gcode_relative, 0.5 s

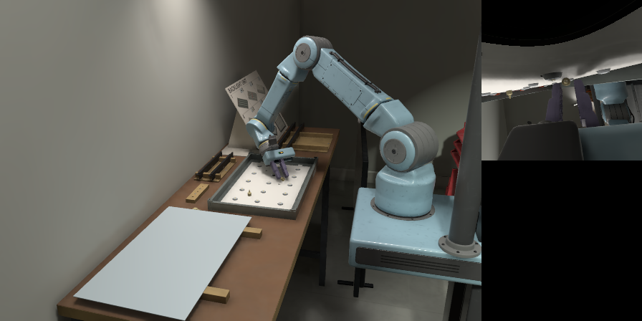R 438 -143 26, -49 59 -65, -77 -64 1, 18. Base. Camera 136 1161 583, 30 -89 -35, -95 -30 -3

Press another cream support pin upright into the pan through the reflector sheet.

G91 G1 X0.4 Y-0.4 Z-1.1 A2.8 B2.4 C-0.2 S17.9
